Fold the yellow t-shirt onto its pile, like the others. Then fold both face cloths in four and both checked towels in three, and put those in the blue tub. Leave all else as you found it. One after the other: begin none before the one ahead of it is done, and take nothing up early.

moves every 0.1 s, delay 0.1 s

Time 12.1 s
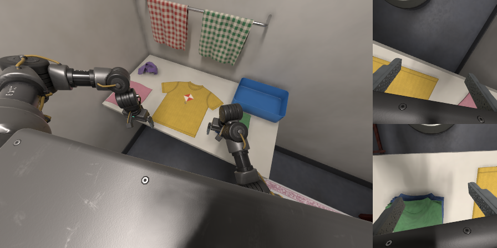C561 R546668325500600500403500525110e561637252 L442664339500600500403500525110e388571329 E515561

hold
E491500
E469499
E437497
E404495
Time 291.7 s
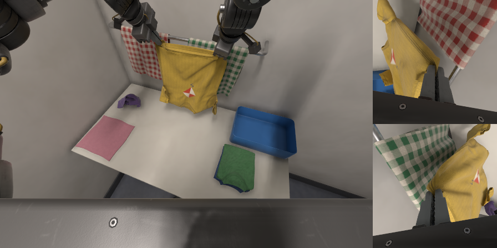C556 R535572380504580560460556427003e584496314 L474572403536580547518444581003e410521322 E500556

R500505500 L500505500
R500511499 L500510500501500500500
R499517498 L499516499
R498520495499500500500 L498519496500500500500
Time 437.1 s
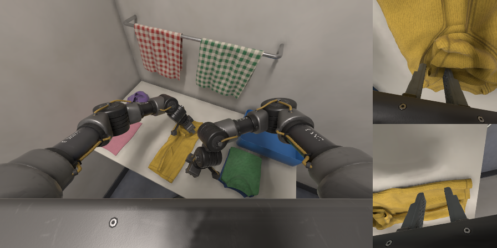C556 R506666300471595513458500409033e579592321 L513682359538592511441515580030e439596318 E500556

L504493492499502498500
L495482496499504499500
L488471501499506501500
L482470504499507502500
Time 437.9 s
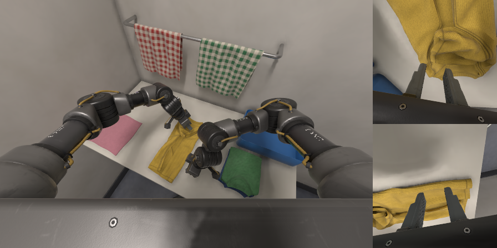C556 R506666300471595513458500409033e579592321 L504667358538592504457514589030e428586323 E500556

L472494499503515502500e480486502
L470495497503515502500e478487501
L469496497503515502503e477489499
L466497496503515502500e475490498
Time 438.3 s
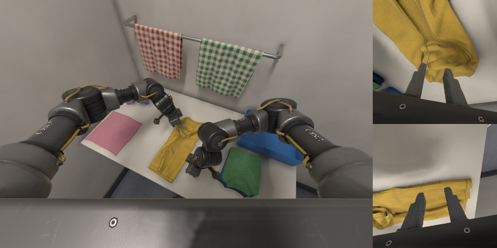C556 R506667300471595513458500409033e579592320 L492665357536593500477509597030e418581323 E500556

L465497496504515502500
L466498495503513501500
L468498495502512501500
L474499496502509501500
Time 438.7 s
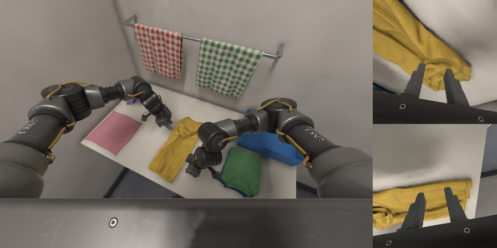C556 R506666300471595513458500409033e579592321 L477664355534594498498503600033e407577321 E500556

L482500497502507501500
L490500498
hold
hold
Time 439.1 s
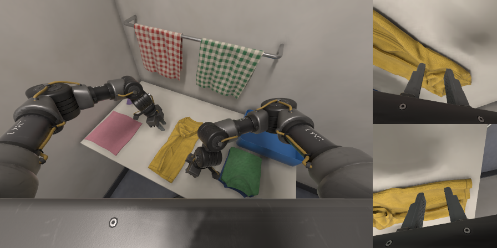C556 R506666300471595513458500409033e579592321 L470664354533594497507501600033e404576320 E500556

hold
R498500499 L498500494500502501500
R496500498 L494500487500504501500
R494500497500501499500 L490501479501506500500
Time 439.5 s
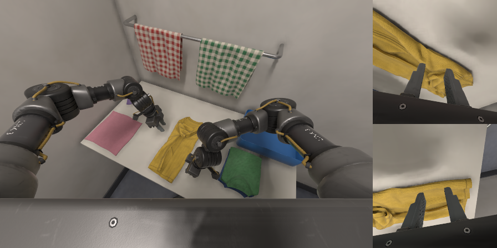C556 R505667299471595513458500409033e578592320 L469664352532595496509501600033e402576319 E500556

R492500496 L488501474501507500500
R489501495499501499500e483498502 L487501469501509500500
R488502494499501500500e482495503 L487502467501510501500
R487502495500502500500e479492505 L488502467502510501500
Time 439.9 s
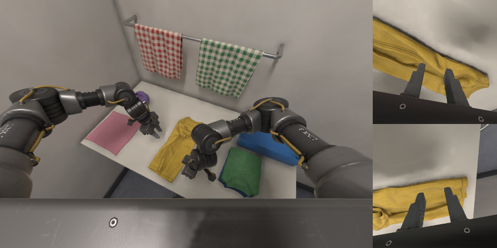C556 R501667298473595512457499410033e571591322 L464665339531595494522499598033e393577315 E500556

R486502495e478495503 L489503468502510501500
R485503495499501499500 L489504468501510501500
R484504495499501499500 L490504468500510501500e488500492
R483504495499502500500 L492505470501509501500e490500493
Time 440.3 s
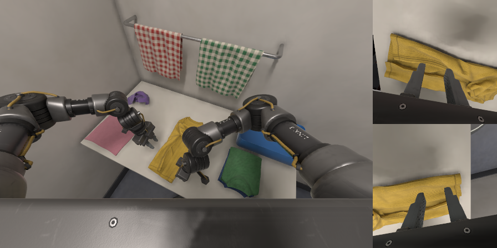C556 R494669295474596512455499411033e562590322 L459666325528596492536497593033e387577311 E500556

R482505494499502500500 L494507470501508501500
R481508494499502499500 L498511469500506501500
R479510495499502499500 L501514469500505501500
R478512495499502499500 L503516470500505502500
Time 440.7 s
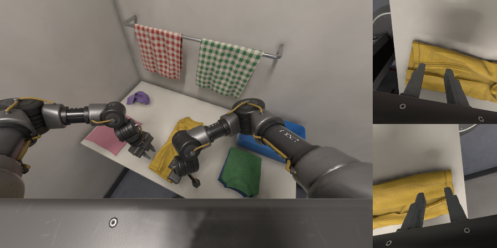C556 R486672293475596511452498412033e553593319 L458671312526596490546497589033e384581307 E500556

R480511495499502499500 L505515475500504502500
R485509496 L506512481500503501500
R489507498500501500500 L505509486500502500500
R494504499 L502505492
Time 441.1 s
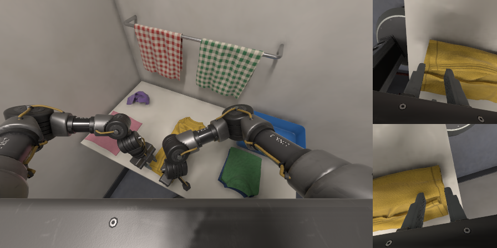C556 R479676291477597511450498413033e546597316 L460676303524597489550498587033e387587306 E500556

R498500500500500500500
R500499500
hold
R501502500 L500502501500501501500
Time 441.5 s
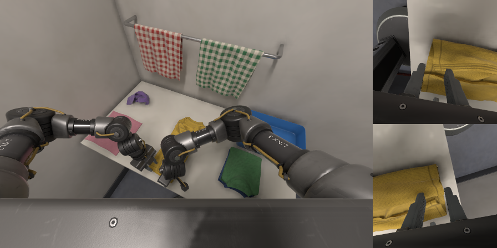C556 R478676291477597511450498413033e546597316 L460677302524597489550498587033e387587306 E500556

R500511500499500499500 L500511501501501502500
R500521500498500497500e497508495 L501520500502500503500
R500526500498500497500e496509493 L501525500502500503500
R500524501499500498500 L501524501502500503500
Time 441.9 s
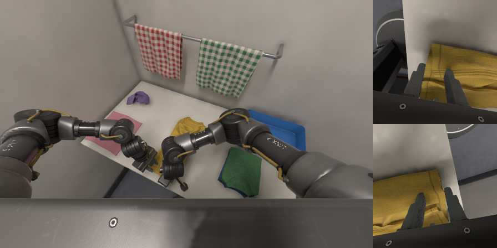C556 R478684291480598509450498413033e545599313 L460684302520598490551498586033e390591306 E500556

R501514501 L501515501
R501505500
R501502500500500499500
hold
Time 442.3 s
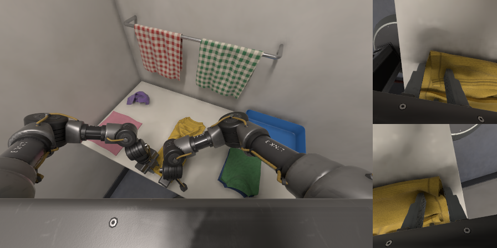C556 R478688292481598509450498413033e544601313 L460688303518598492551498586033e391594306 E500556

hold
hold
hold
hold
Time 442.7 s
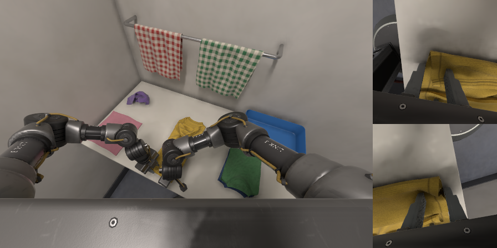C556 R478688292482598509450499413033e544601312 L460688303518598492551497586033e392594306 E500556

L499502500
R501502500
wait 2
R501503500
R501503500499501500495 L500502500499500500495
R501502501 L500502501
R501502502499500501494 L500502502500500500490
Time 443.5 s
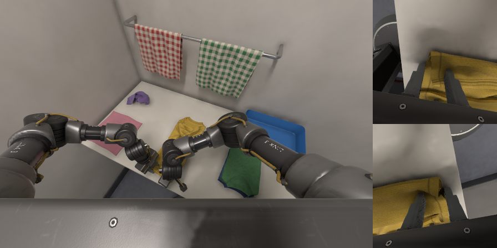C556 R478688292482598509449498414028e544601312 L460688303519598492551498586032e392594306 E500556

R502502502 L500502502
R502502502500500500495 L500502502499500500494
R502503503 L501502503
R501502503499500500494 L501502503500500500494
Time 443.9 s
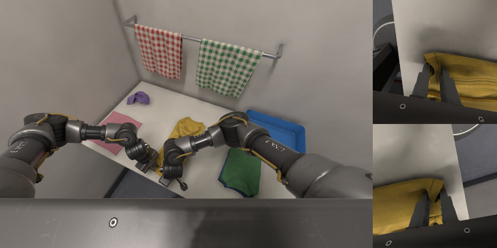C556 R478688293481598509450498414017e545601313 L461688304519598492551498586017e392594306 E500556

R502502504 L501502503
R502503503500500500496 L501502503500500500496
R502502503 L501502503
R502502503 L501502503
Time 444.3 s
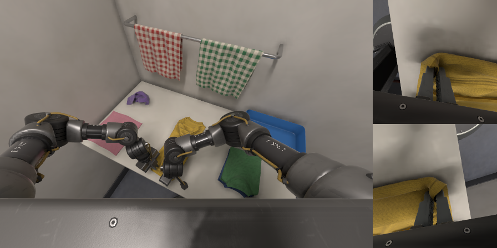C556 R479688294481598508450498414007e546601313 L461688305519598492551497586007e392594307 E500556

R502503504 L501502503
R502503504 L501501503
R502502503
L500502502499500500495
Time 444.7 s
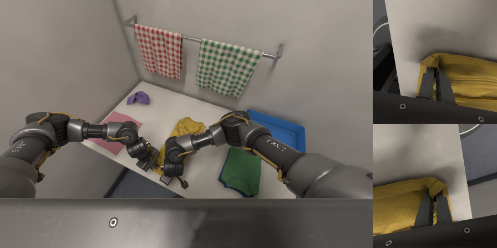C556 R479688295481598508450498414007e546601314 L461688306519598492551497586007e393593307 E500556

hold
R501503501 L500502501
hold
hold
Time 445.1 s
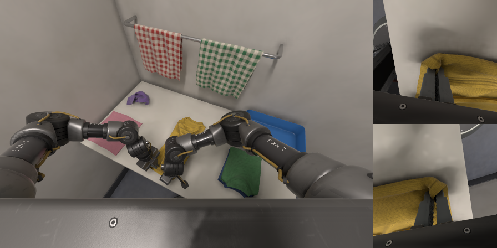C556 R479688295481598508450498414007e546601314 L462688306519598491551498586003e393593307 E500556

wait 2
R502496502501500501500 L501496501500499499500
R503489504502500502500 L501488502500499498500
R504480506503501502495 L502479505500499496500
R505473507504501503500 L503473506500499495500
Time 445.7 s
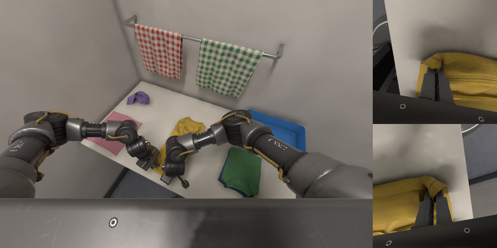C556 R480684295479597510450499414006e549599315 L462684306521597492550496586003e391591307 E500556

R506469509505500504500 L505469508500498494500
R508468512506500504500e509480513 L506467511500498493500
R509468516505501502500e507477514 L509468515500499494500
R510469519503501501500e506467517 L510469518501499496500
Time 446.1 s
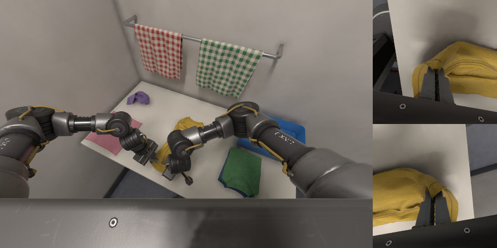C556 R483671300474595518449503414004e552590321 L464671311530595493548492588003e386583308 E500556

R512472522503500500500e506462517 L512471522501499497500
R514474524503500500500e511466514 L513474524501498498500
R514479525502500500500 L515479526501498498500
R515483527502500500500 L516483527502499498500
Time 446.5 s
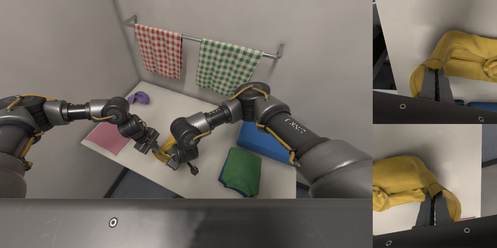C556 R488659310474594522448506415004e558576327 L469659320534594495545489588003e389577312 E500556

R517487530502500500500 L517487529502499499500
R518489532502500499500 L517489531501498499500
R518492533502500499500 L518492532501498499500
R518494533502500499500 L518494532502498499500e521492513
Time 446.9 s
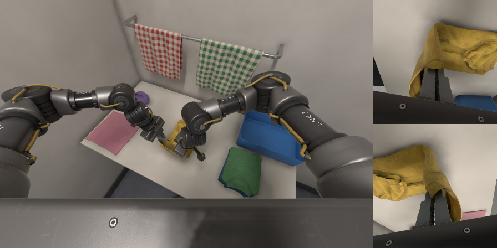C556 R495653323475593525449509415004e569571329 L476653333536593497543486589003e396574318 E500556

R518499532502500499500 L517498532
R518502532502500499500 L517502532502498499500
R518506533502500499500 L518506532
R518509532502500500500 L518509531502498500500
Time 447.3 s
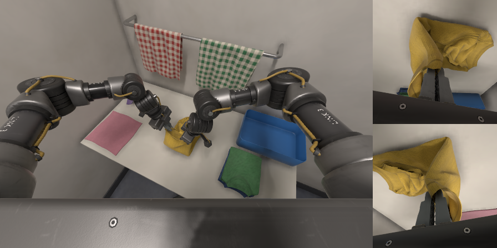C556 R503653337476593527449512415004e579570328 L484653347537593500541484590003e407572323 E500556

R517511531503500500500 L517512530502498499500
R517513529503500499500 L516513529502498499500
R516517528 L515517528502498499500
R514520527502500499500 L514521527
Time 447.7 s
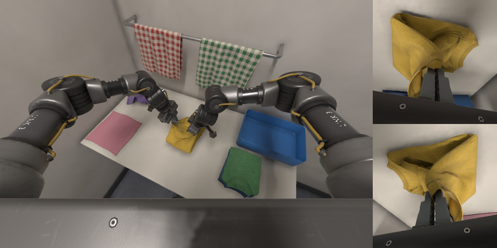C556 R510658351477593530449515415004e585573327 L491658360538592502539482590003e419575325 E500556

R514524525503500499500 L513525524502499499500
R513527522503500499500 L512526522503498499500
R511527518503501499500 L510527517503498499500
R507525513503501499500 L507526513503498499500
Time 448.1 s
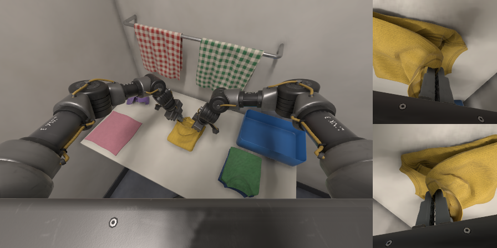C556 R516669361478592533449518416004e586579324 L497669371539592505537479591003e433581325 E500556

R504520508e494509498 L504521509
R502515505502500499500e496506498 L502516505502499500500
R501508502 L501508502
L501503500
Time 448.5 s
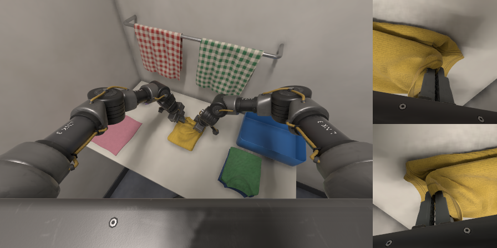C556 R518678365480591536449521417004e585583323 L499677374540591508536477590003e439585323 E500556

hold
hold
hold
R501504502501501496500 L500504502504499501500
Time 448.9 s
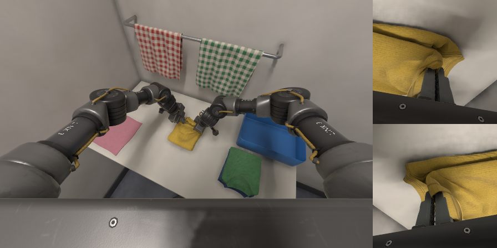C556 R518678365480591536449521417004e585583323 L499678374540591508536476590003e439585324 E500556

R502507503503502493500 L501508504507499501500
R501506501502501494500 L501506503506499501500
hold
hold
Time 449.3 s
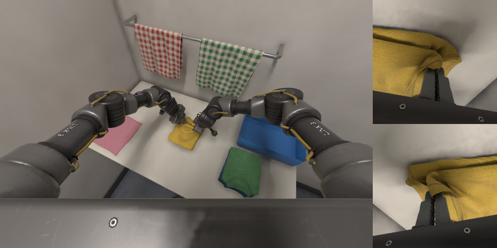C556 R519680365487592538450527418004e581584324 L499680375538591515535471589003e438587323 E500556

R501499500
hold
hold
hold
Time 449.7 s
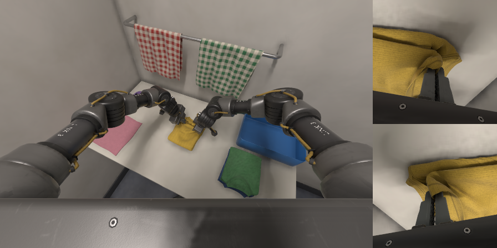C556 R519680366487592538450527418004e580584324 L499680375538591515535471589003e437587323 E500556

R500500499500500500533 L499501500500500500534
R500500499
L500500499
R499500499 L500500498
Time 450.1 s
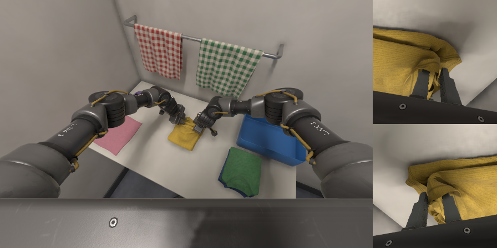C556 R519680365487592538450527418037e580584324 L499680375538591515535471589033e437587323 E500556

R499500498 L499500498
hold
hold
R500500500
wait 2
